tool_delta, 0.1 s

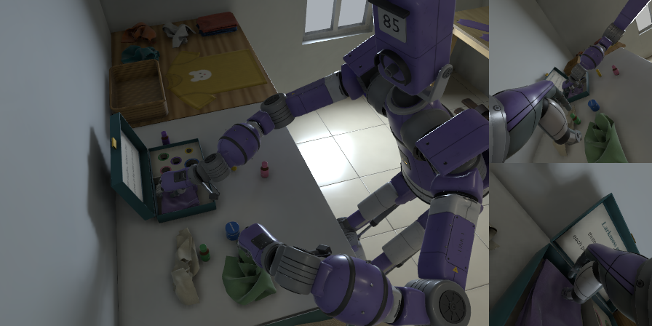R -303 939 766, -45 86 23, -88 -40 -24, 12, tips 15 28 124, 15 66 125, 7 43 74, -10 41 66. L -10 769 449, -15 96 21, 55 26 -79, 29, tips 15 -16 125, 15 -77 125, 6 -44 75, -10 -40 66. Base. Camera 971, -3 72 69, 100 5 0

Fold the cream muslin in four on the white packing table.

R495503491502504500499t500500500i500500500m500500500r500500500 L500500500500500500501t500501500m499500500r500500500 B500500500
